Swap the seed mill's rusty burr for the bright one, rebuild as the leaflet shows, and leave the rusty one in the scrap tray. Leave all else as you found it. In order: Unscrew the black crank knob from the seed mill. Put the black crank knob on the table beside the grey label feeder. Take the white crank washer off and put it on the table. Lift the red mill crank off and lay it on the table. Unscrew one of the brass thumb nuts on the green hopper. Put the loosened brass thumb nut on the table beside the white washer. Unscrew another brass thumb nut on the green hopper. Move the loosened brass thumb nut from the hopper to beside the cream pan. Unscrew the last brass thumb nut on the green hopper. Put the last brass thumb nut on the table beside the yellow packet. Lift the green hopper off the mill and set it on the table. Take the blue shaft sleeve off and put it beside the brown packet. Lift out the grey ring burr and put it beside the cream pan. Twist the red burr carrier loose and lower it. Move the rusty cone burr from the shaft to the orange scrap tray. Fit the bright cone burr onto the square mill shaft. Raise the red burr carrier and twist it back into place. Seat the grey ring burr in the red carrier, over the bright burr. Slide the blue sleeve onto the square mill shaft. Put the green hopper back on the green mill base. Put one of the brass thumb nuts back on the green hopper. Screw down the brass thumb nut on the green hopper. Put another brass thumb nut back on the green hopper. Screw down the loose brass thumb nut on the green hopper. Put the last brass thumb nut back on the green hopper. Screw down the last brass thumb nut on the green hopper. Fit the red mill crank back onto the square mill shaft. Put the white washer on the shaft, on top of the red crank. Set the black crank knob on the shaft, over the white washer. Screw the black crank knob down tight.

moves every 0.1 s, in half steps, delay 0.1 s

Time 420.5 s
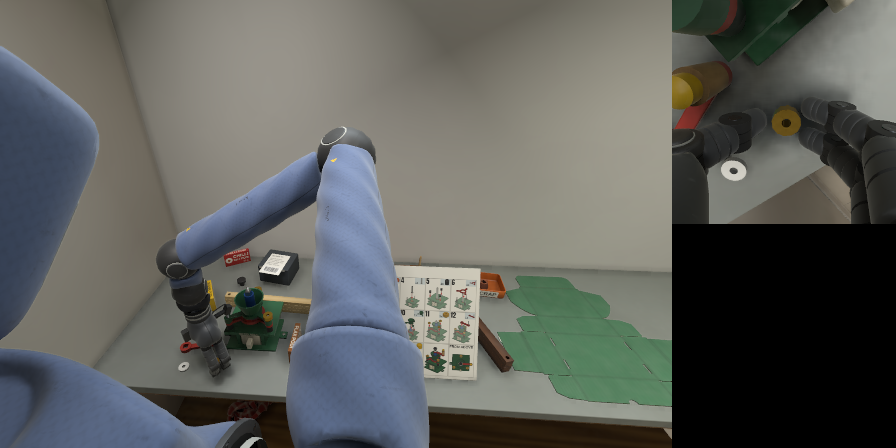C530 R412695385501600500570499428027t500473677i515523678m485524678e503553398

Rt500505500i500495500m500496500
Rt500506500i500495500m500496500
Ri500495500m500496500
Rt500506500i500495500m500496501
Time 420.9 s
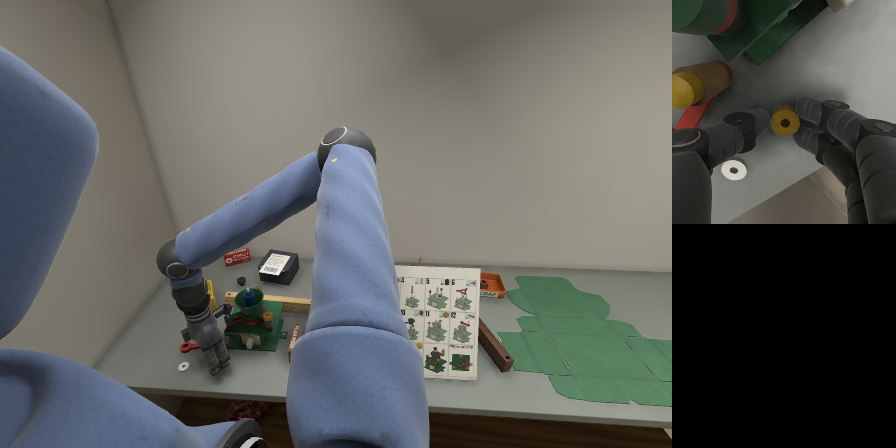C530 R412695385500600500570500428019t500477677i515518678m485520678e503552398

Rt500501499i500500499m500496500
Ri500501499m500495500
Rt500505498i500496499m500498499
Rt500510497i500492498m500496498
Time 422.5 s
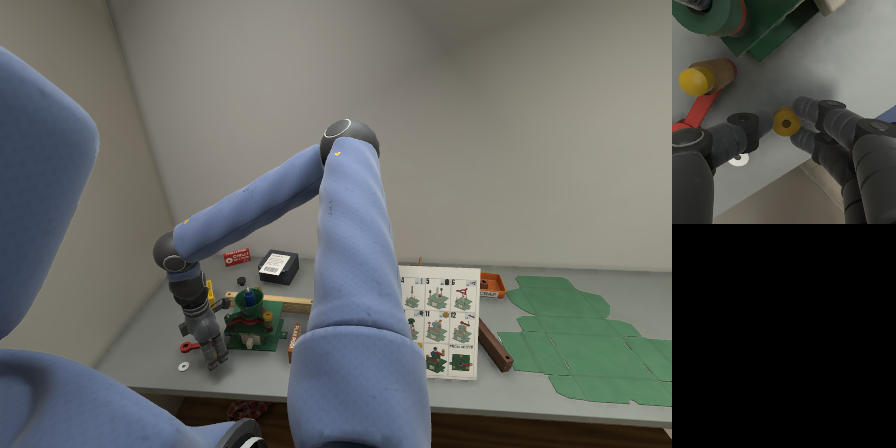C530 R413689385501600499570499428014t500480677i515516678m485517678e504549397

hold
R500488500500502500500
R501474504500506500500
R504456511500512500500e517470491
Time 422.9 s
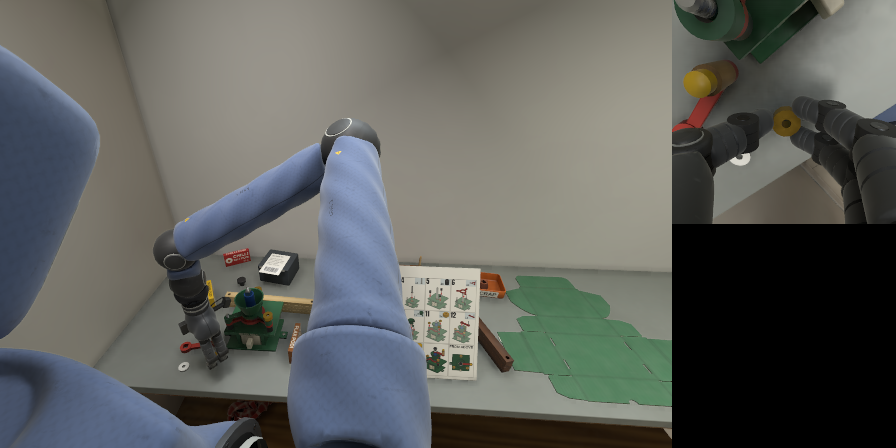C530 R413687386500600499568499427014t500480677i515516678m485517678e506547397

R507440517500516500500t500511496i500489496
R511424528500520500500
R515414536500524498500
R516412542500524498500
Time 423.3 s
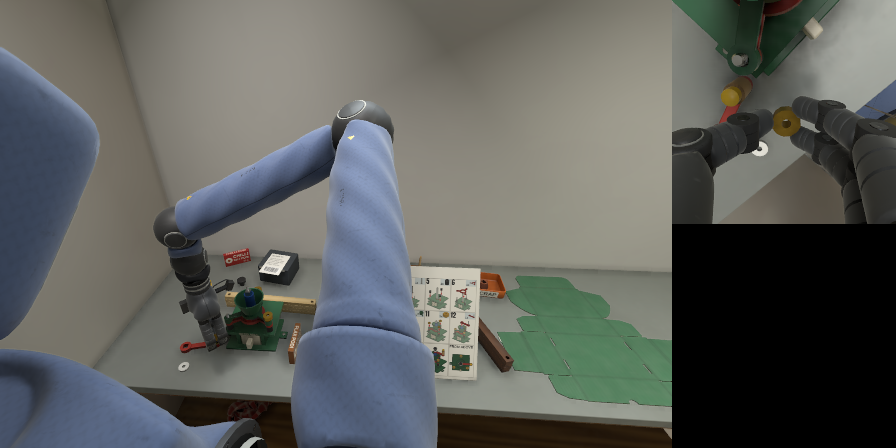C530 R416671392501600500556499417014t500480677i515516678m485517678e512537393

R514418542500524500500e531456480
R514434540500522500500e527464483
R513452536500518500500
R509478529500512498500
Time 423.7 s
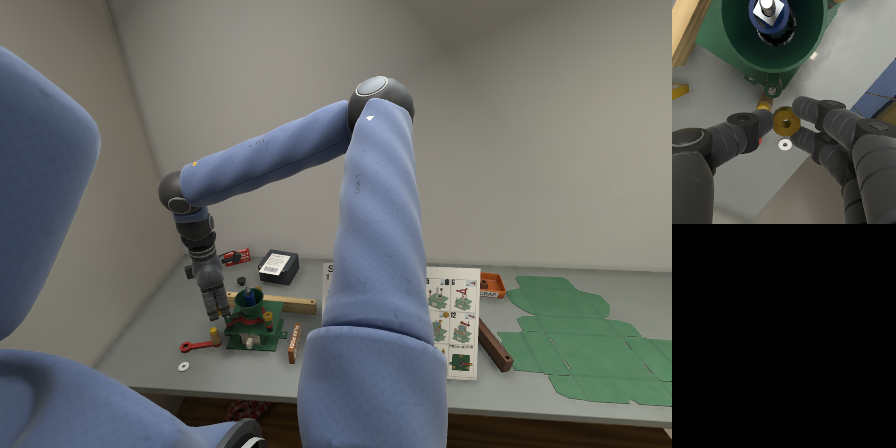C530 R419656401500600499542499409014t500480677i515516678m485517678e518529389

R506502519500508498500
R502522512
R501532504500502500500
R498528498
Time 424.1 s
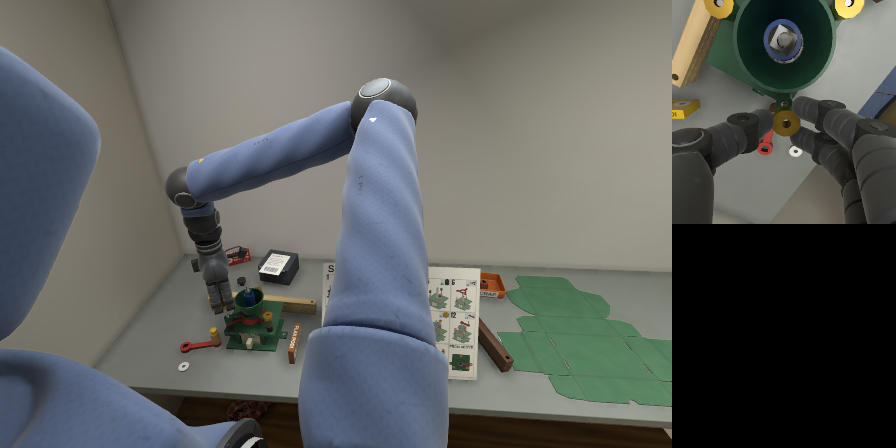C530 R421660405501600499538498408014t500480677i515516678m485517678e519532390

R498518498
R498508498502500500500
hold
hold
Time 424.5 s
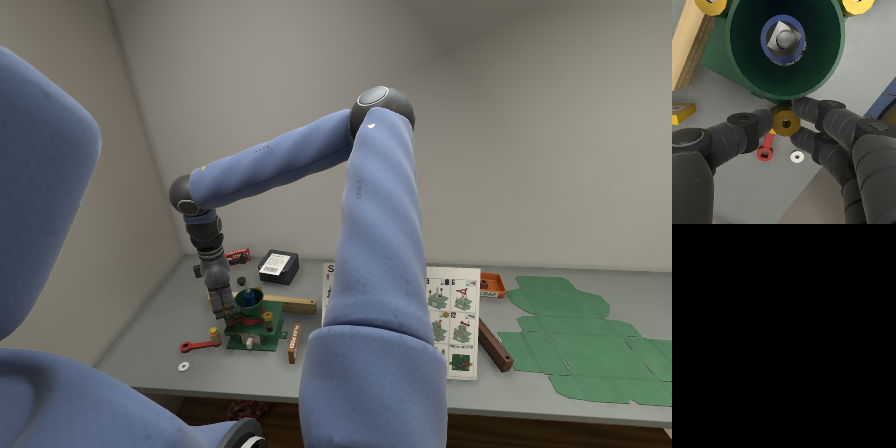C530 R421663405501600499538499407014t500480677i515516678m485517678e518534391

R498504498
R500510498
R500512498
R498510498
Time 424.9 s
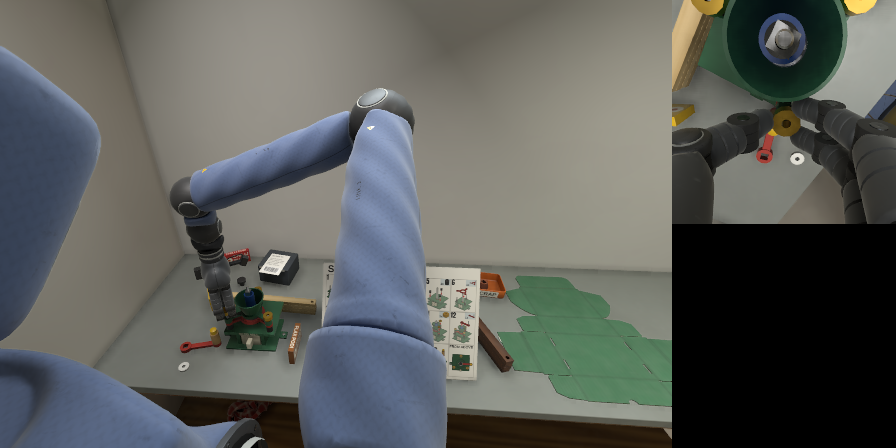C530 R421665405501600499538499407014t500480677i515516678m485517678e518535392

R498506498i500488495
R498504498
hold
hold
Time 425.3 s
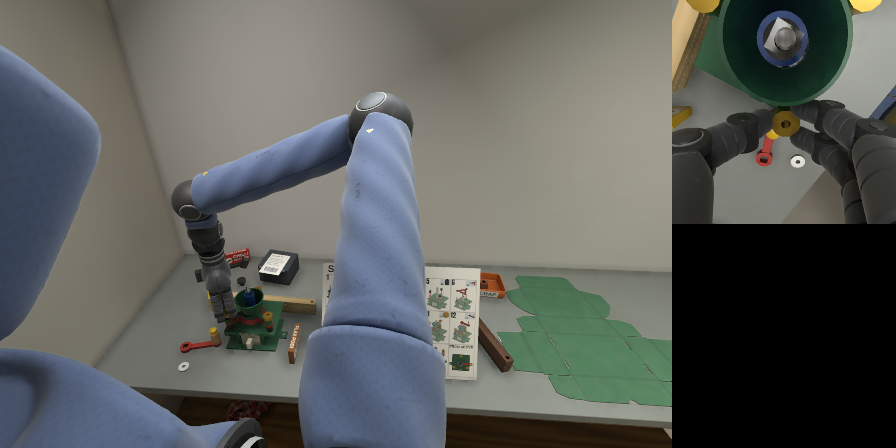C530 R421667405501600499538499407014t500479677i515515678m485516678e518536392

hold
Rt500509497i500493497m500494498
Rt500503499i500497499m500498499
Rt500499500i500501500m500501500
Rt500498500i500502500m500502500
R498498498t500497500i500503500m500503500
Rt500496500i500504500m500504500
Rt500495499i500509500m500507500
Rt500498499m500505500
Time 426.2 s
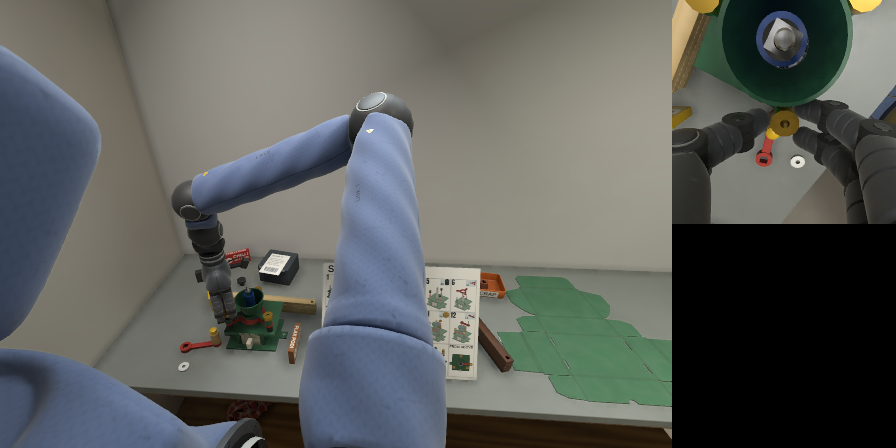C530 R421667405501600499538499408025t500473677i515520678m485521678e518536392

Ri500505500
Rt500501500
hold
R498502498
R495508495
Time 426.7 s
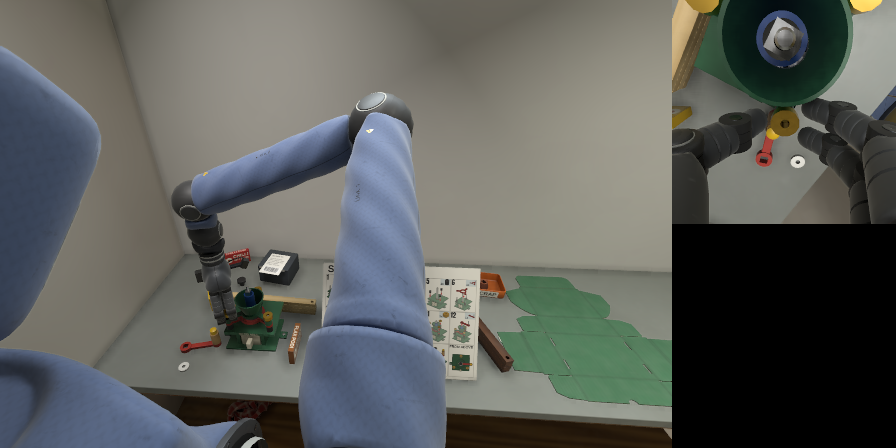C530 R421667405501600499538499407029t500473676i515525678m485524678e518536392

R477506486
R463500478e466500504
R476498470
R502498469
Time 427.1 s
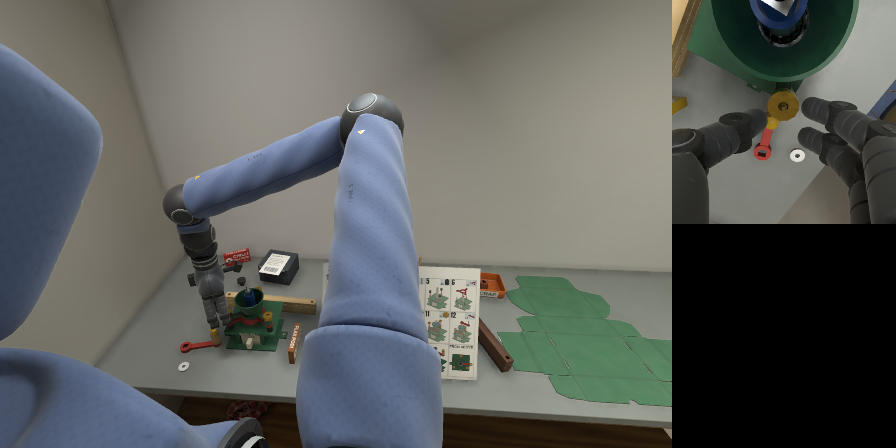C530 R416668401501600499538499407029t500473676i515525678m485524678e513536393

R526498489
R543498514
R555500520
R556500518t500508498
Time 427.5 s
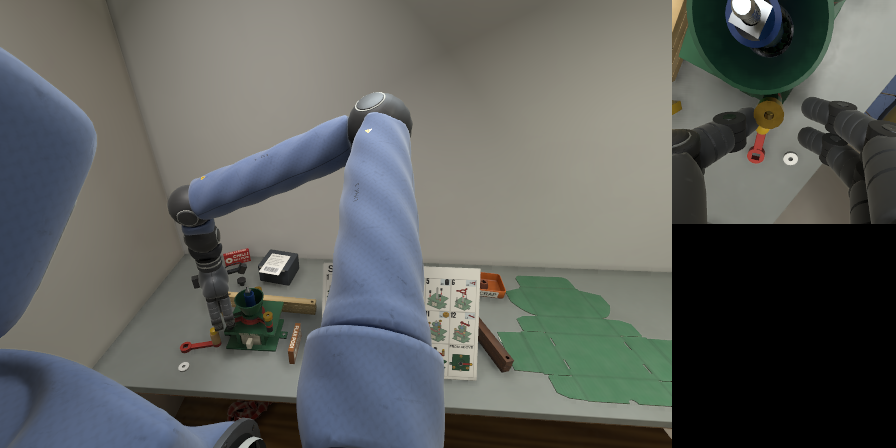C530 R423668402501600500538499408036t500466678i515525678m485524678e521536392

R526498528t500510498
R490498543t500507498
R460498526t500505499
R447500498t500501500e452500507
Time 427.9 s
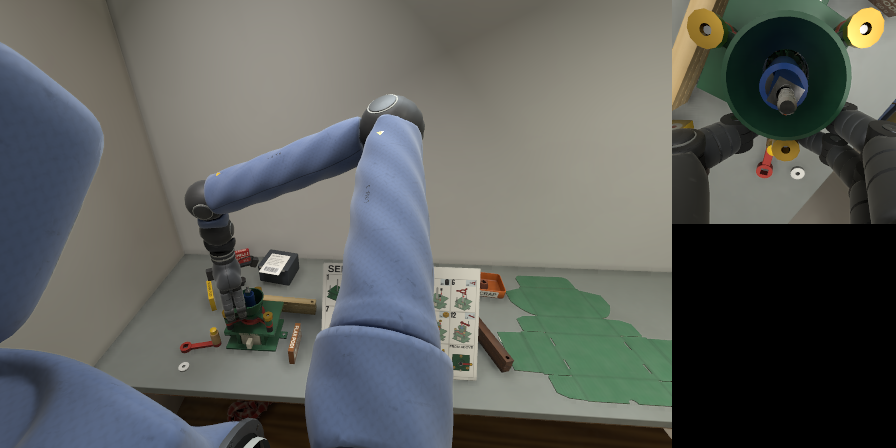C530 R424668408501600499538499408030t500476676i515526678m485530679e520537392

R446498484t500498501e456502506
R457498476m500492498e469506506
R480498457m500497499e493506503
R502498449i500493499m500499500e514502499
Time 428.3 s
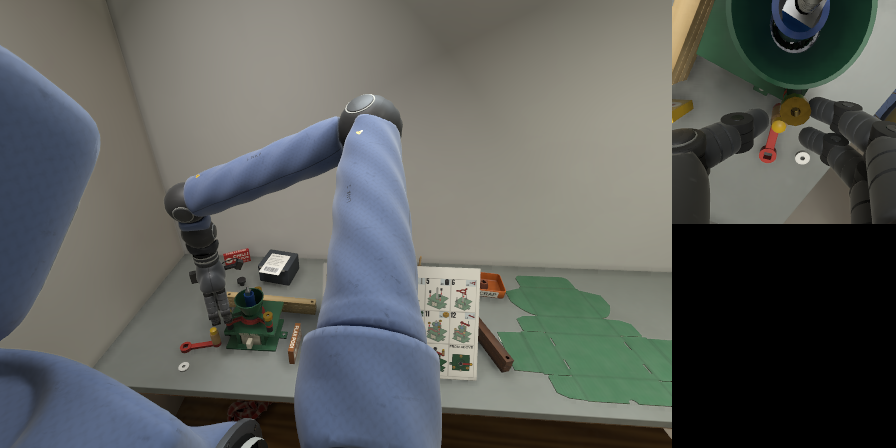C530 R416668402501600499538499408029t500474677i515527678m485524678e513537393

R526498475i500497500e532500496
R542498508i500499500m500501500e542500494
R555500520e550498493
R556500518t500508498
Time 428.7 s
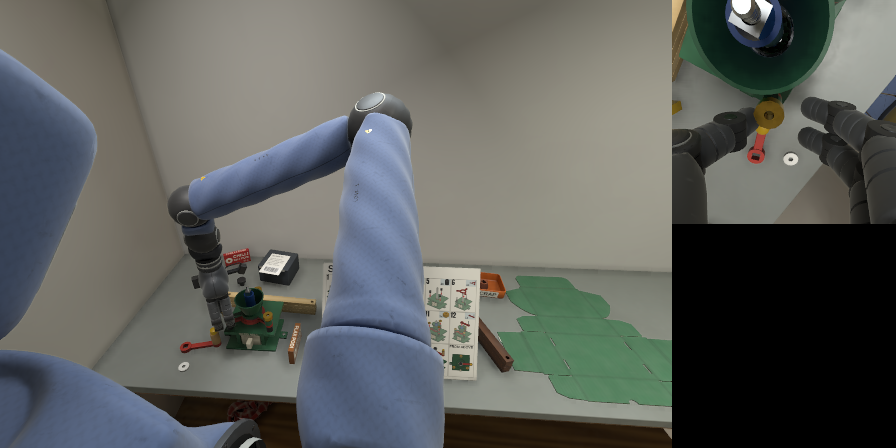C530 R423668402501600500538499408036t500466678i515525678m485525678e521536392

R526498530t500510497
R490498543t500507498
R462498525
R447498498t500500501
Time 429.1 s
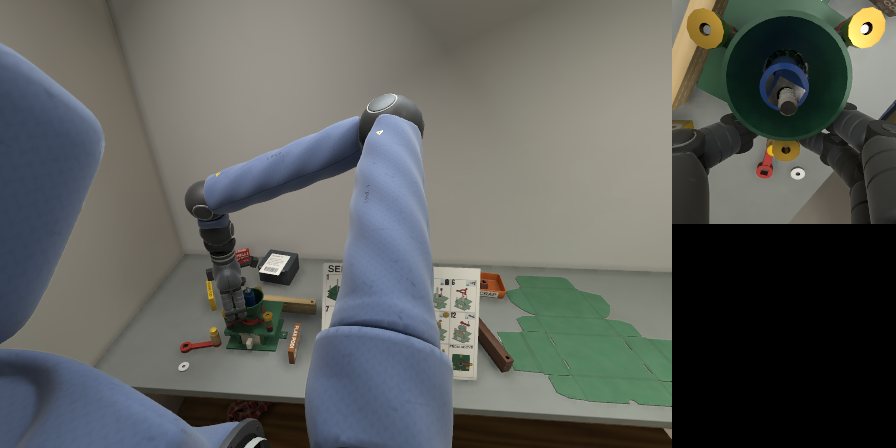C530 R424668408501600499538499408029t500476676i515526678m485529679e520537392

R446498484t500498501
R457498476m500492499
R478498457m500496500
R502498449i500494498m500499500
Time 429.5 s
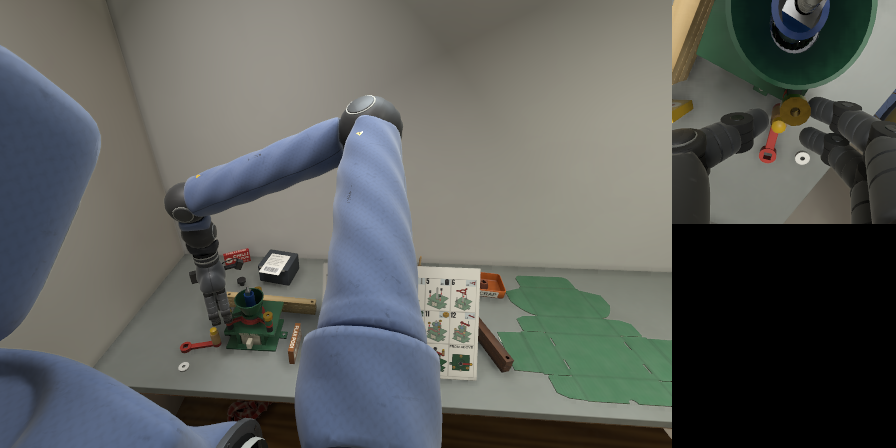C530 R416668402501600499538499408029t500474677i515527679m485524678e513538393

R526498475i500497499e530498496
R542498508i500499500e542496494
R555500520e550498493
R556502518t500507498e550502493
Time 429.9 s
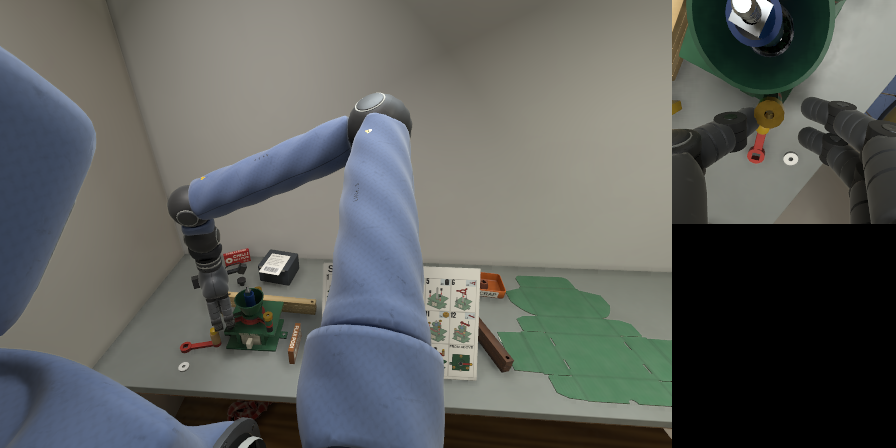C530 R423668402500600500538499408036t500466678i515525678m485525678e521536392

R528500529t500510497e522504498
R490496543t500508498
R460498526
R447500498t500500501
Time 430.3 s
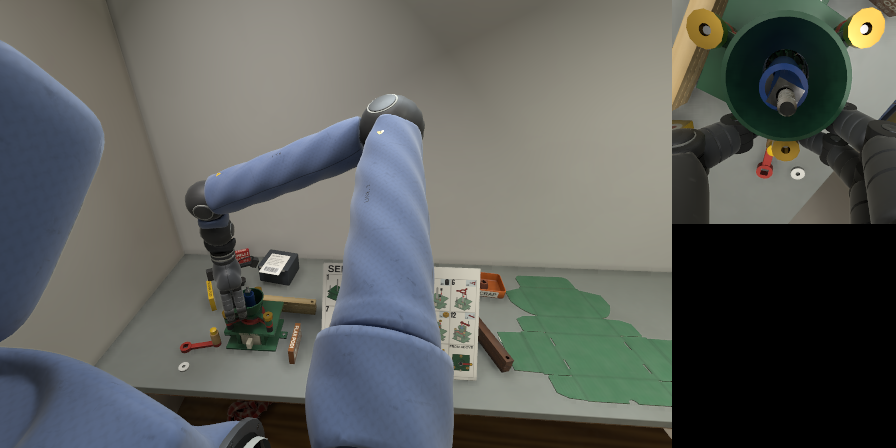C530 R424668408501600499538499408029t500476676i515526678m485529679e520537392

R446498484t500498501
R459498475t500497501m500492499
R478498457m500497499
R502498449i500494498m500499500
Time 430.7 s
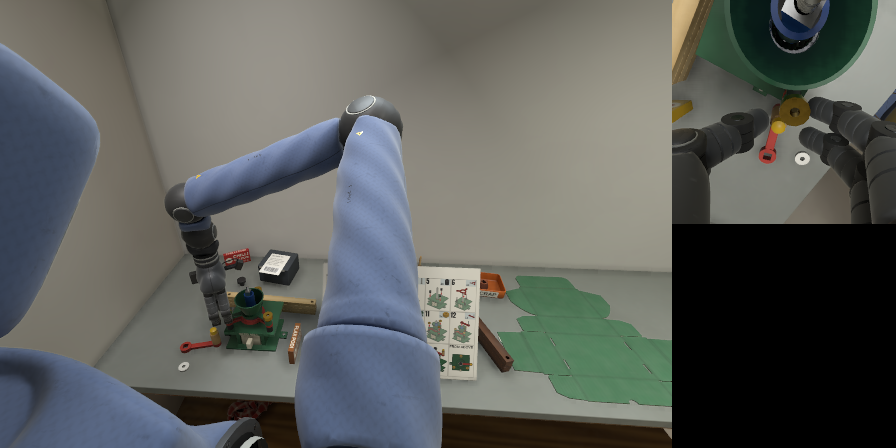C530 R416668402501600499538499408029t500474677i515527679m485524678e513538393

R526498475e532500496
R538498507i500499500e537496493
R531500514
Rt500507498i500501500
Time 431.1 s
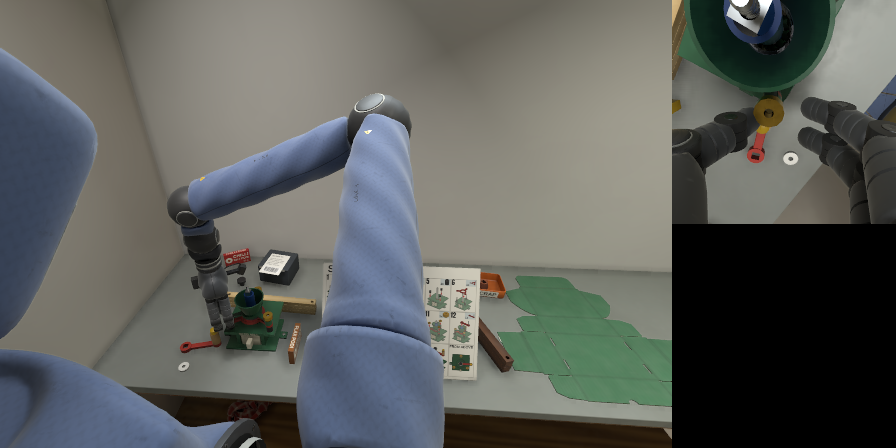C530 R421668401500600500539500408036t500466678i515524678m485525678e519537392

Rt500509498
Rt500511497
Rt500512497
R516498497t500514496
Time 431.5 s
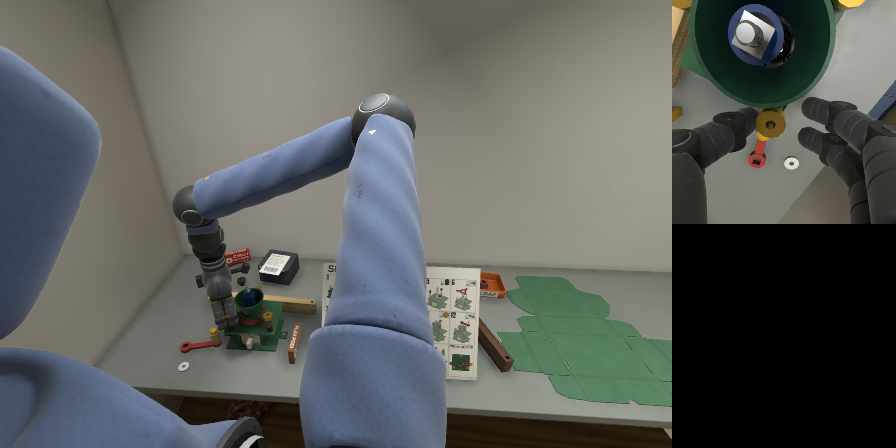C530 R422668402500600500538500408036t500466678i515525678m485525678e519537392

R539498503t500515496
R534498520t500516495
R504498540t500514496
R474498535
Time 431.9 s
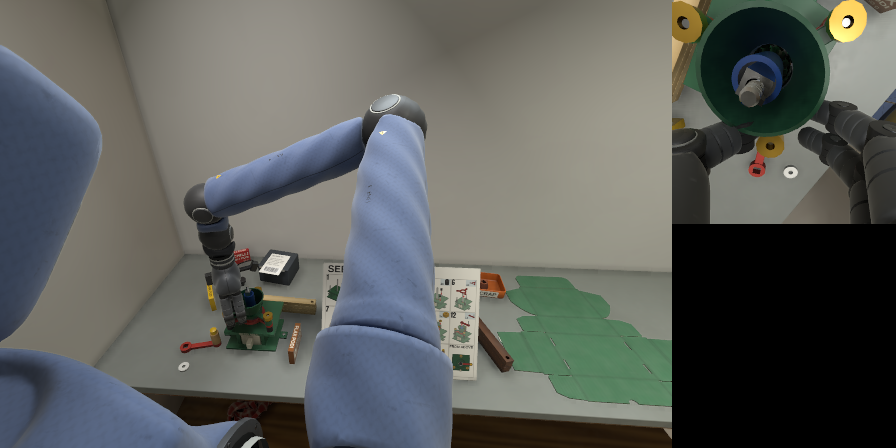C530 R426668406501600499538499408022t500480674i515525678m485525678e523537392

R453498511t500502500
R445498490t500493502
R449498479t500491503m500493498e460502505
R469498465i500498500m500494498e478498502
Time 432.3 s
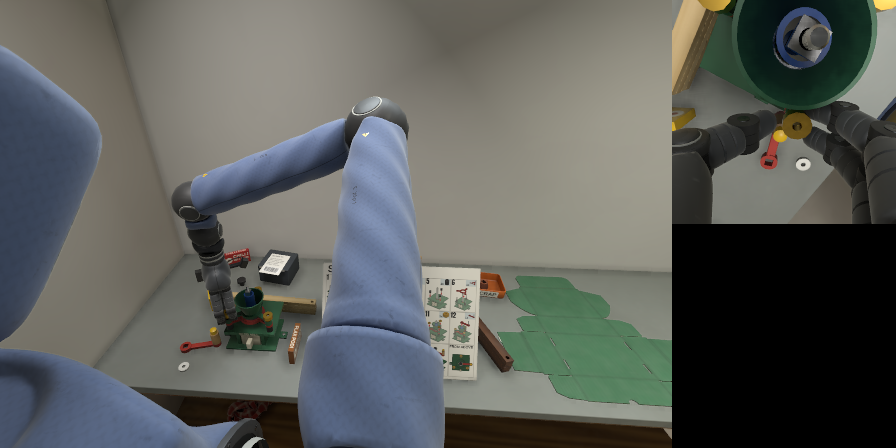C530 R417668406501600499538499408028t500478675i515530679m485526678e514538393

R492498449i500494499m500498499
R519498462m500500501
R538500497t500499500m500501501
R548500517
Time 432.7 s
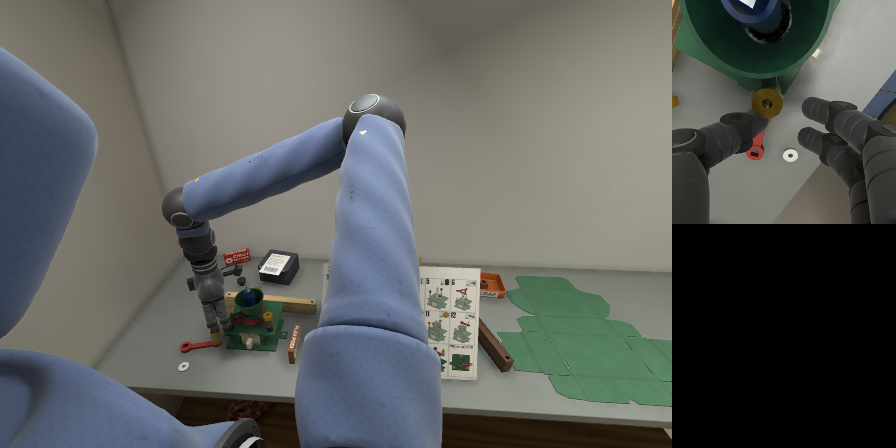C530 R419668400500600500538500408033t500469678i515525678m485525678e517537393

R561500519t500505499
R541498525t500510498
R503498540t500509498
R470498534e469502506
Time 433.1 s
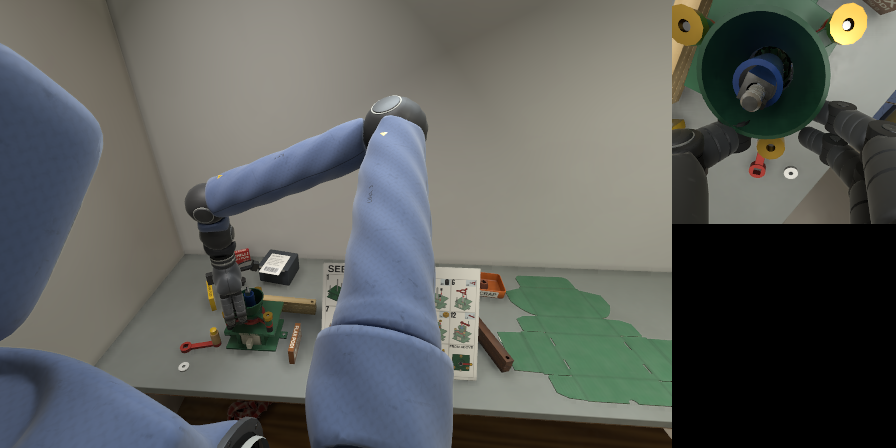C530 R427668407500600499538499408028t500474676i515525678m485525678e523538392

R449498508t500501500e455502509
R447498488t500499500i500499500e457504508
R453500478t500498501m500492498e463506507
R471498465e482506503
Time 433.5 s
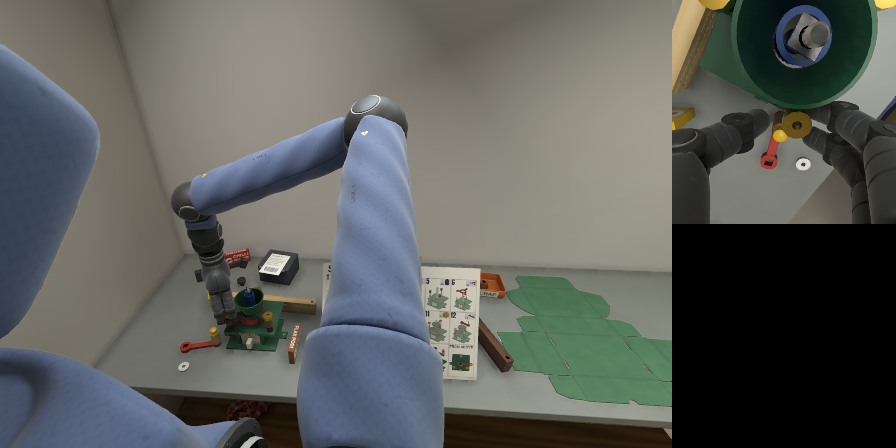C530 R417669406501600499538499408031t500475676i515530679m485526679e514538393

R492498449m500498499e504500499
R517498462i500496499
R536498497i500499500m500501500
R548498517
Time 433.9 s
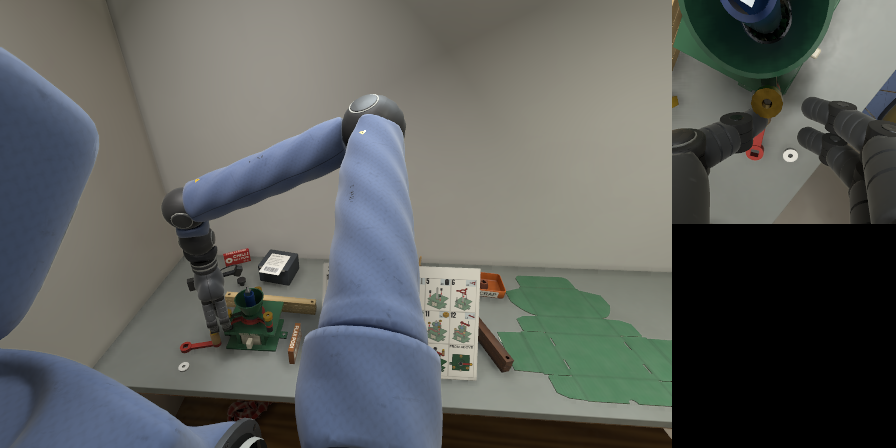C530 R419668400500600500538500408033t500469678i515525678m485524678e517537393

R561500519t500505498
R543500524t500510497
R505498540t500509497
R470498534
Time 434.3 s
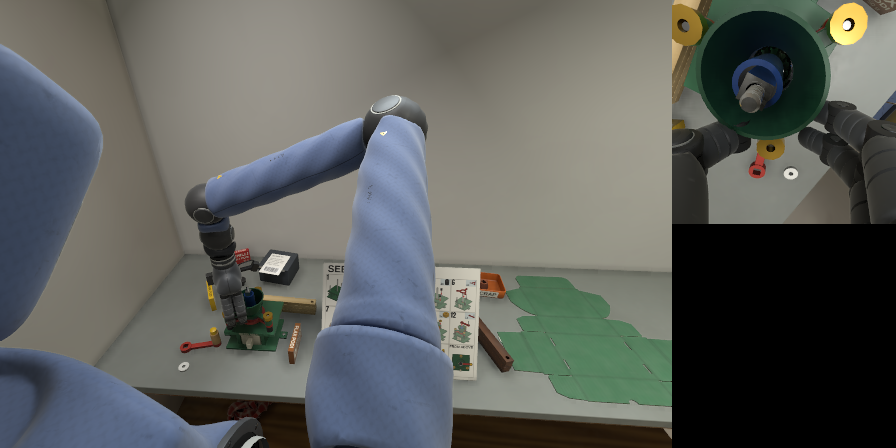C530 R427669407500600499538499408028t500474676i515525678m485525678e523538392

R449498508t500501500
R445498488t500499501
R451500479t500498501m500492499e460502505
R471498465
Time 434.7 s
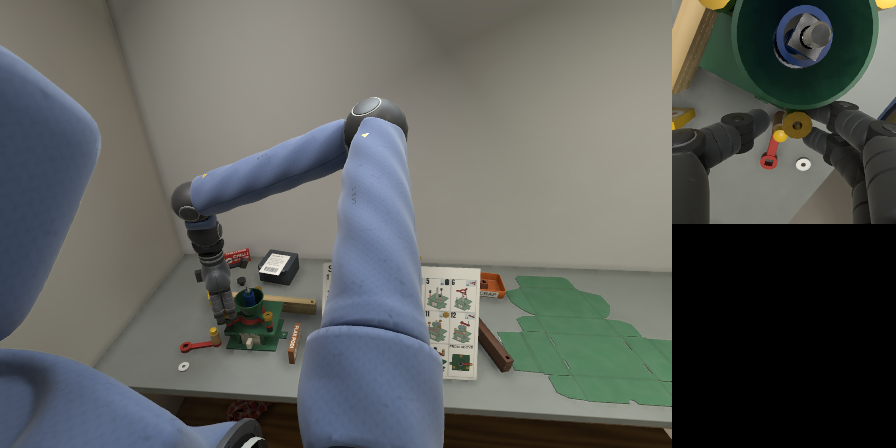C530 R417669406501600499538499408031t500475676i515530679m485526678e514538393

R492498449i500494498m500498499
R517498462i500496499m500501500
R538498497i500499500m500501500
R548498517
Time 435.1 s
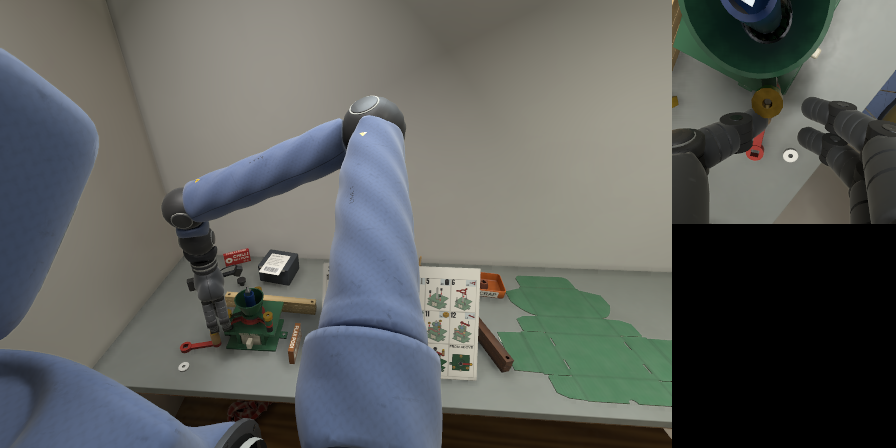C530 R419668400500600500538500408033t500469678i515525678m485525678e517538393

R561500519
R541500523t500510498
R505498540t500509498e496500501
R470498534t500504499
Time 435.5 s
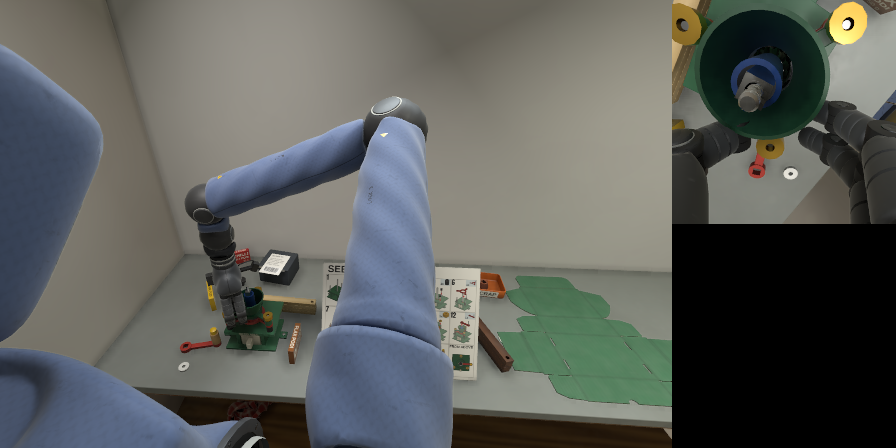C530 R427669407500600499538499408028t500474676i515525678m485525678e523537392

R449498510t500501500
R447498488t500499500
R453500478t500498500m500492498
R469498465i500498499
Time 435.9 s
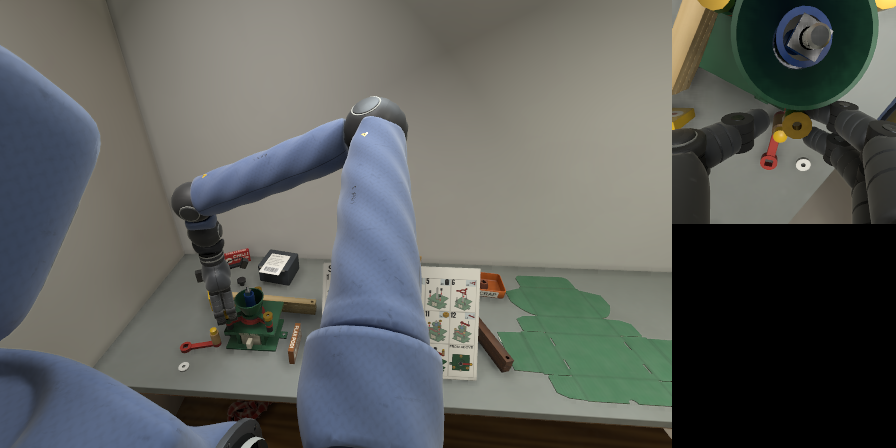C530 R417669406501600499538499408031t500475676i515530679m485526678e514538393

R492498449i500494498m500498499
R506498454m500500501
R504498477i500499500m500501501
hold
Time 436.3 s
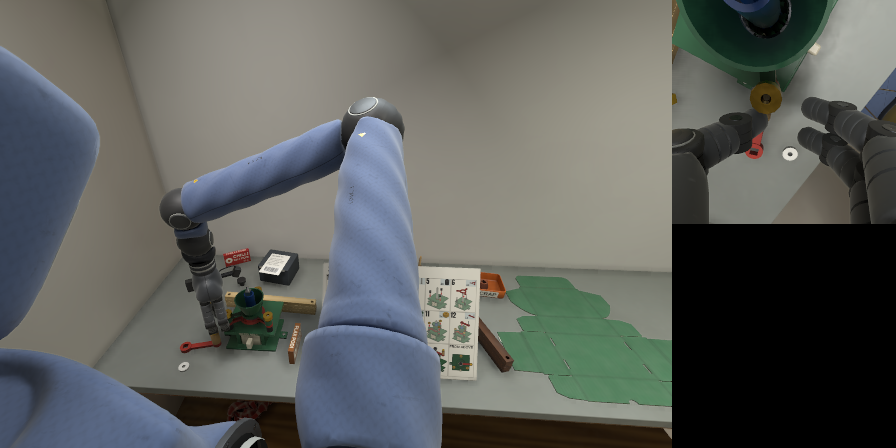C530 R417669398501600500538499407028t500474676i515525678m485525678e515538393

hold
hold
hold
R520498510
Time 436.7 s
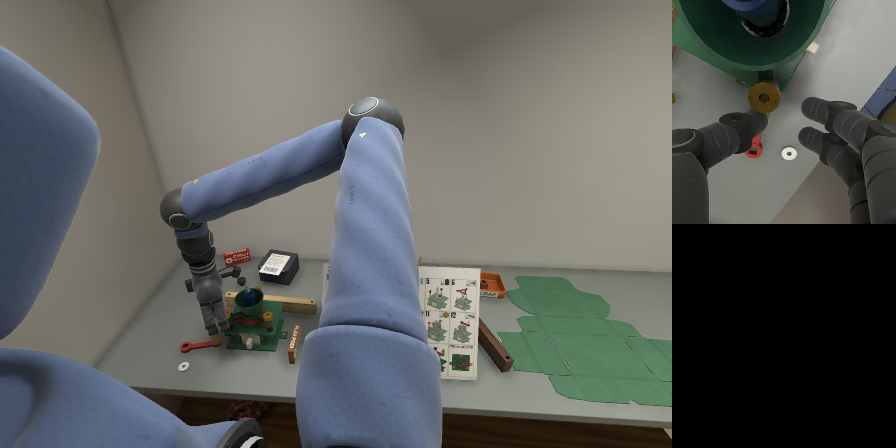C530 R417669398501600499538499407029t500474676i515525678m485525678e515538393

R541498521e540498495
R555500522e547496491
R558500518t500508499e549498491
R528498527t500510499e522504498
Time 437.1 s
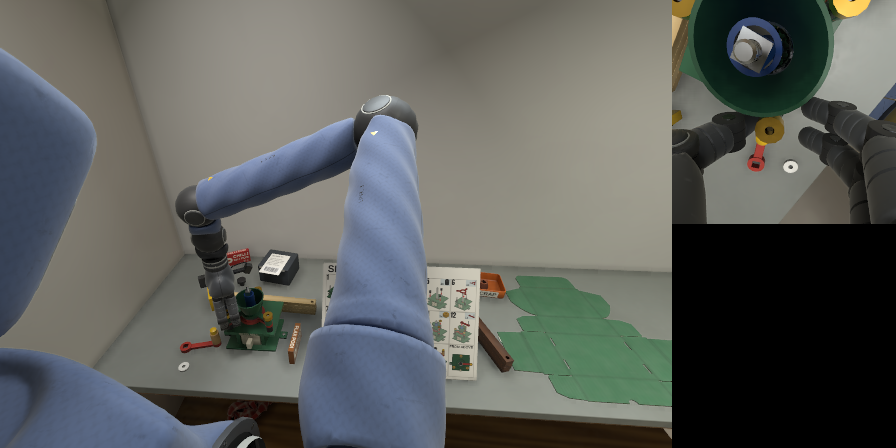C530 R426669403500600499538499408033t500470677i515525678m485525678e524537392

R490496543t500507499e487506505
R460498526e463506509
R445500498t500500499e453504509
R446498484t500498500m500495498e459506508
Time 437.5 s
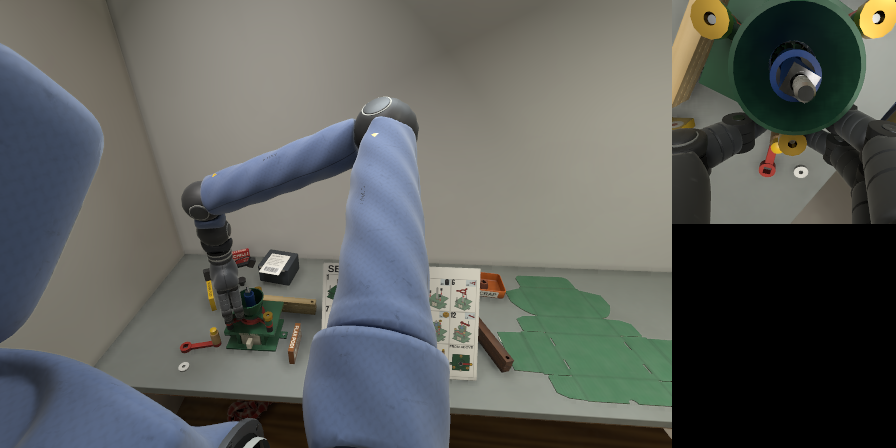C530 R421669408501600499538499408030t500476676i515525678m485531680e517538393

R459498475m500492498e471508506
R480498457m500496499e490502502
R502498449i500494498m500499500
R526498475i500497499m500501500
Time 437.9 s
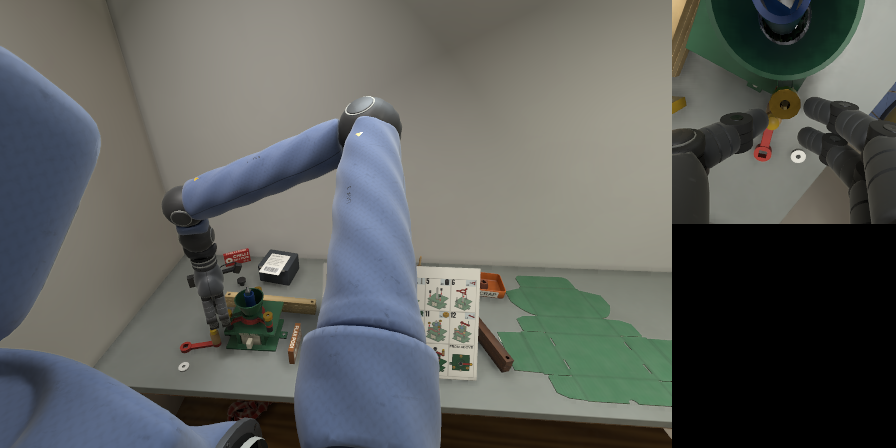C530 R417669400501600500538499407028t500474676i515526678m485524678e514538393

R540498509i500499500
R555500520
R559500520
R528498529t500510498
